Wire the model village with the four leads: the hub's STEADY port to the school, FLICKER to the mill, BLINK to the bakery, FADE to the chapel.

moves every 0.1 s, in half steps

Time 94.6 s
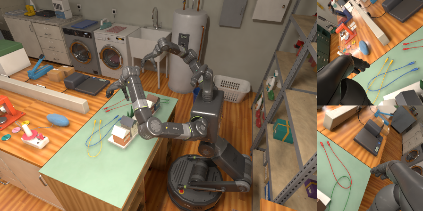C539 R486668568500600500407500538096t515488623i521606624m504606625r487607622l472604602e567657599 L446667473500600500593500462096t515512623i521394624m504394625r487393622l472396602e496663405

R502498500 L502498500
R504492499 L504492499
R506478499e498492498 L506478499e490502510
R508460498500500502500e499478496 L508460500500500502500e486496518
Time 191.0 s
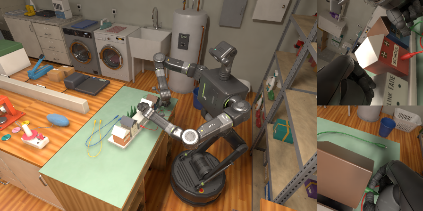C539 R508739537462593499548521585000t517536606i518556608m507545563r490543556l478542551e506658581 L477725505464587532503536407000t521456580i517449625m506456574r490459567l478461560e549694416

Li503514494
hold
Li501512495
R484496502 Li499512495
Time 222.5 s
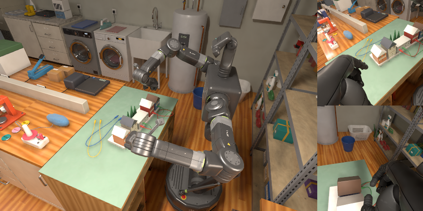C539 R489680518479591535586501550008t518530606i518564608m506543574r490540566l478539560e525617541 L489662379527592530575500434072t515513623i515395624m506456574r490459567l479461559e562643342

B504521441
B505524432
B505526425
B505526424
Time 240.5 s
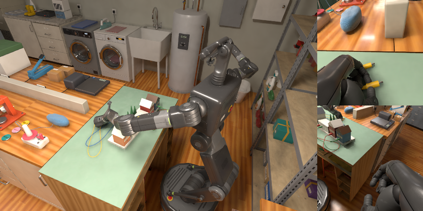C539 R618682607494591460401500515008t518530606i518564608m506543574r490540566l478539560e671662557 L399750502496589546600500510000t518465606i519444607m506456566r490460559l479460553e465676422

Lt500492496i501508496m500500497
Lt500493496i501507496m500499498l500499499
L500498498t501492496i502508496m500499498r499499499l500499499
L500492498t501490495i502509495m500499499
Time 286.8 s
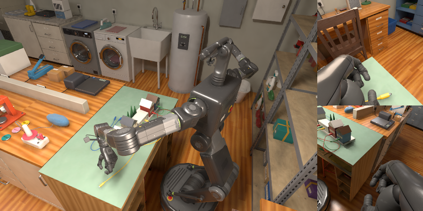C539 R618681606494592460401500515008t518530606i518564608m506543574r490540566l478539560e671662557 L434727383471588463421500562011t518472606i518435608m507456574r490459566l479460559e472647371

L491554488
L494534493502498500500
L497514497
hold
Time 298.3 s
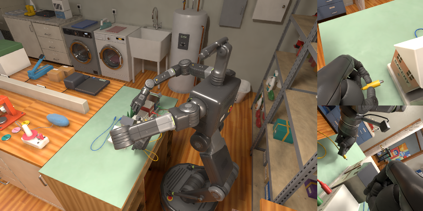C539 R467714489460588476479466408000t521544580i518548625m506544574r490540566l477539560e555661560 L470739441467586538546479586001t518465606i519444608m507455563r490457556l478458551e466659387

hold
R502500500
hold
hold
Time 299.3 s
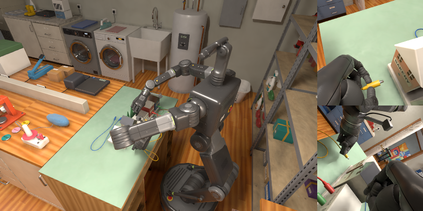C539 R468715489460588476479466408000t521544580i518548625m506544574r490540566l477539560e555661560 L470739441467586538546479587001t518465606i519444608m507455563r490457556l478458551e466659387

hold
R502512500
R504528499
R504542501
R505542503
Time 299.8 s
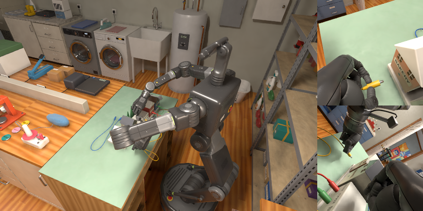C539 R468720488460588476479466408000t521544580i518548625m506544574r490540566l477539560e555665559 L470739441467586538546479586001t518465606i519444608m507455563r490457556l478458551e466659387

R505534505
R505524505 L500498502
R506518507 L491498506
R505514505 L480498511
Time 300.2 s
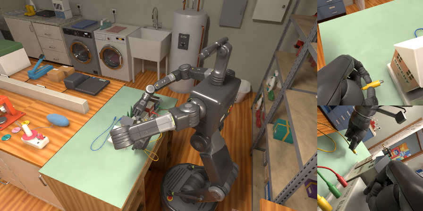C539 R468725489459588476479465409000t521544580i518548625m506544574r490540566l477539560e556669559 L470739441467586538546479586001t518465606i519444608m507455563r490457556l478458551e466658387

R505514505 L472498513
Ri500498499 L472500513
L481500508
Ri500497499
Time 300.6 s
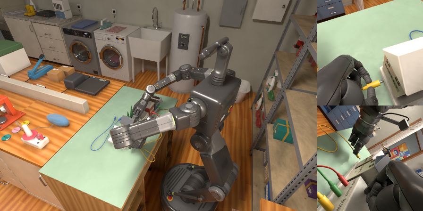C539 R469725490459588476479465409000t521544580i517550625m506544574r490540566l477539560e556669559 L465740443467586538546479586001t518465606i519444608m507455563r490457556l478458551e466657387

Ri500497499
hold
Ri500499500
Ri500497499 L498498502
Ri500498499 L495498505
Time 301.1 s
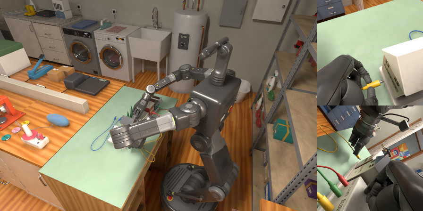C539 R469725490459588475479465409000t521544580i517550625m506544574r490540566l477539560e556669559 L464740444467586538546479586001t518465606i519444608m507455563r490457556l478458551e465657387

Ri500497499 L489498507
L490498509
L490496509498500498500
Ri500497499 L490496509497500497500
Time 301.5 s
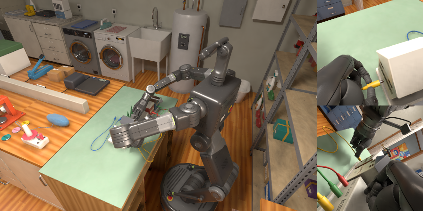C539 R469725490459588475479465409000t521544580i517549625m506544574r490540566l477539560e556669559 L462739445467586538546479587001t518465606i519444608m507455563r490457556l478458551e465657388

L490496509
L492496508499500496500
Ri500496499 L494494510t500493496i502509495
L494496508500500498500t500491496i502510494
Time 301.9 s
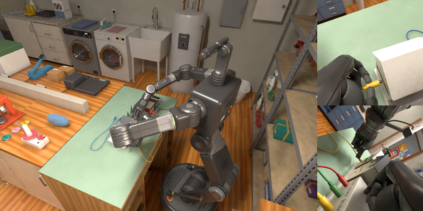C539 R469725489459588476479465409000t521544580i517549625m506544574r490540566l477539560e556669559 L461739446470588537545479587000t517465606i519444608m507455563r490457556l478458551e465656388

Ri501495498 Lt501490495i503511493
Lt502489495i503513493
R502514502i501494498 Lt502487494i503514492
Ri501496498 Lt503484491i504516489
Ri501495498 L494498508t503480488i505520485
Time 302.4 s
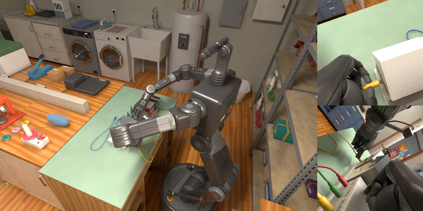C539 R469725489459588476479465409000t521544580i517550625m506544574r490540566l477539560e556669559 L461739445470588537545479587000t517465606i519444608m507455563r490457556l478458551e465656388

Ri501494498 L490498510t503479487i505521484
Ri500497499 L487498513
Ri501495498 L485498514
Ri501493497 L485498516
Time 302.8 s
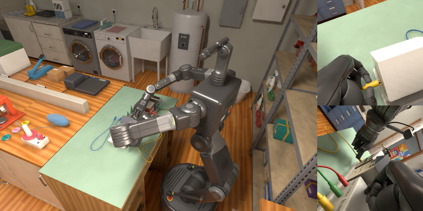C539 R469725489459588476479465409000t521544580i517549625m506544574r490540566l477539560e556670559 L460740446470588536544479587000t516464606i518444608m507455563r490457556l478458551e465656388

L485496516
Ri501494498 L483496516
L483496516
L483496516
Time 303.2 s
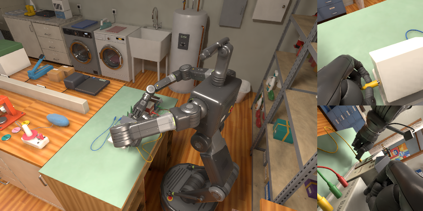C539 R469725489459588476479465409000t521544580i517548624m506544574r490540566l477539560e556670559 L460740446470588536544479587000t515464605i518444608m507455563r490457556l478458551e465656389

Ri501495498
hold
Ri501495498
Ri500497499
Ri500497499 L487494515
L491494512
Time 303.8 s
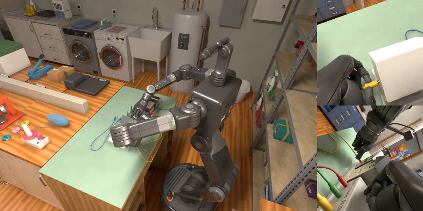C539 R469725489459588476479465409000t521544580i517548624m506544574r490540566l477539560e556670559 L460740446470588536544479587000t514464605i518444608m507455563r490457556l478458551e465656389

L491492512
hold
L489492515
L485494516
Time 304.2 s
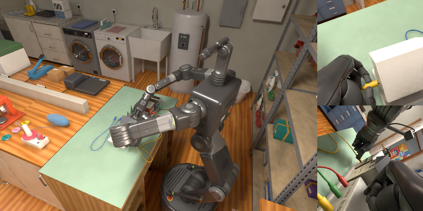C539 R469725489459588476479465409000t521544580i517548624m506544574r490540566l477539560e556670559 L460739446471588536544479587000t515463605i518444608m507455563r490457556l478458551e465656389

L483494516
L483494516
Ri500497498 L489494515
hold
Ri500498499
Ri500498499
hold
Ri500499499
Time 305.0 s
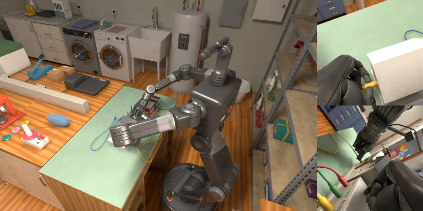C539 R469725489459588476479465409000t521544580i517547624m506544574r490540566l477539560e556670559 L459739447470588536544479587000t515463605i518444608m507455563r490457556l478458551e465656389

Ri500499499 L494496510
Ri500500499 L499496504
L504496499
Ri500501500 L509496494
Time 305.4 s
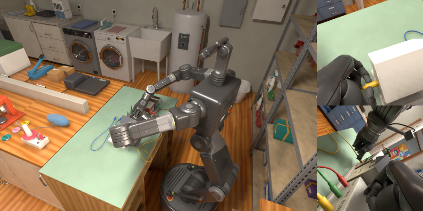C539 R469725489459588475479465409000t521544580i517548624m506544574r490540566l477539560e556670559 L459739446470588537545479587000t516464606i518444609m507455563r490457556l478458551e465656388

Ri500502500
L507498496
Ri500502500
Ri499502500
Ri499503500
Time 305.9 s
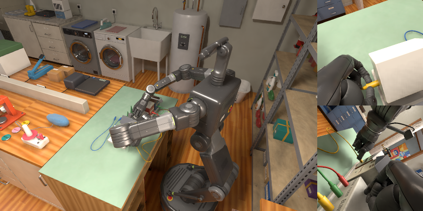C539 R469725490459588475479465409000t521544580i517549625m506544574r490540566l477539560e556669559 L459739446470588537545479587000t516464606i519444609m507455563r490457556l478458551e465656388

R503506503 L506498499t502489494i503512493
R503494503 L502498502t499500500i500501500
R502466502i499503500 Lt500501500i500499500
R502432500 Lt500502500i500498500
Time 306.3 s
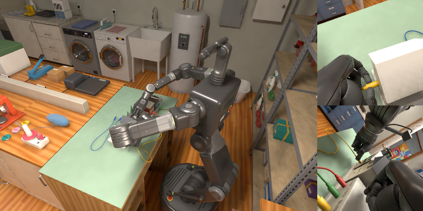C539 R469724490460588476479465408000t521544580i517548625m506544574r490540566l477539560e556667560 L459739446470588537545479587001t516465606i518443609m507455563r490457556l478458551e465656388

R502404502i500501500 L502498502t501502500i500498500
R505390503500502500500i500500501e504428518 L502496502t500503500i500498499
R512390509500504498500 L502492500t500506501i499493499m500501504r500500503l500501502
R527404520499508496500i500501500 L505486497t501503500i499494499m500501506r500501504l501502505
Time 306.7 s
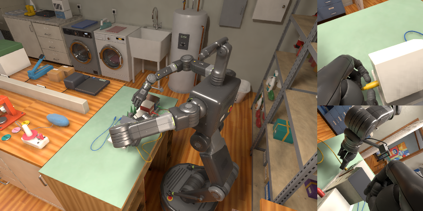C539 R470701491460589477477466409000t521544580i517548624m506544574r490540566l477539560e557653563 L459738446470588537545479587008t516470607i518438608m507456565r490458557l478459552e465656388

R546426539498514492500i500499500 L510478491t501501500i499496500m500500506r500502507l500501504
R564448557497520486500i500499500 L515470486m499500506
R578464573496524484500 L521456483i500501500m499500505r500499503l500500502
R585474577496526482500 L524440480m500501504r500500502e512472471
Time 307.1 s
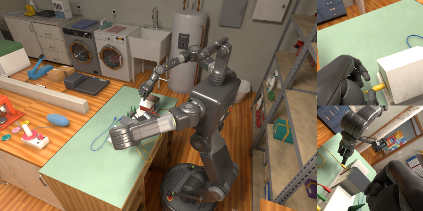C539 R483691503464591481461467414000t521544580i517547624m506544574r490540566l477539560e570638572 L462732443470588537545479587009t517470607i517436608m506456572r490459563l478460556e467654383

R588478579496526482500 L527424486497498503500m500500502r500500502e506470482
R588478580496526482500i500501500 L529412500493494506500m500500502l500500502
R586480581496526482500 L531406518490492509500m500500501r500500502
R586478581498528480500 L534400531488492511500r500501501
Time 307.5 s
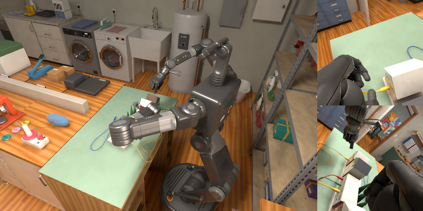C539 R501687519472595484442470424000t521544580i518546624m506544574r490540566l477539560e591629579 L468714444465588532542485589008t517470606i518436608m506457574r490459566l478460558e466648384

R586480581498528480500 L530410534486492511500l501500501e473438596
R586478581498528482500i500502501 L523430528490492509500e483426586
R587480583496526482500 L514456517493494506500e492442557
R588478582496526480500 L508480506l500501501
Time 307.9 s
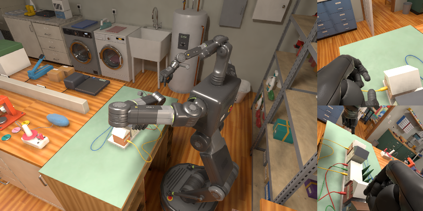C539 R518683536481597486425476438000t521544580i518547624m506544574r490540566l477539560e613622580 L471702448459588524539493592008t517470606i518436608m506457574r490460566l479460559e462636399

R588482580496528480500 L504494501498500500500
R586484579494528483500e611538491
R586490581493526485500e608564490
R587496585491526486500e599570484
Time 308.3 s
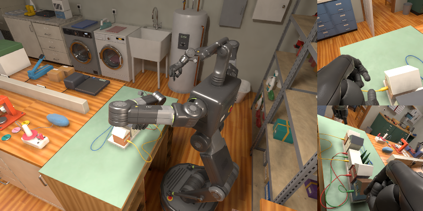C539 R536681552488598483412482455000t521544580i518548625m506544574r490540566l477539560e636630578 L472702448459588524539493592008t517470606i518436608m506457574r490460566l478461560e462636401

R587498587489528486500e593568477 L500498500
R587500587487528487500e586564470
R589500586487528487500
R589500584487528487500
